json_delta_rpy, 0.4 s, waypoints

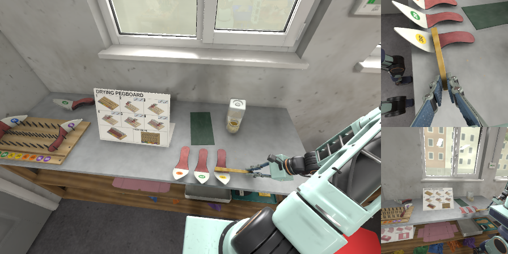R 364 -116 35, 21 56 -80, 97 -1 24, 13. Base. Head 6 49. Camera -2 143 757, 66 7 -75, 10 -99 0

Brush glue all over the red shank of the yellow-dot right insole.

{"arm": {"position": {"x": -1.9, "y": -40.0, "z": 0.2}, "rotation": {"roll": -0.6, "pitch": 0.5, "yaw": -0.4}, "grip": 0.07}, "base": {"forward": 0.0, "left": -0.1, "turn_left": 0.0}, "head": {"pan": -0.2, "tilt": -0.1}}
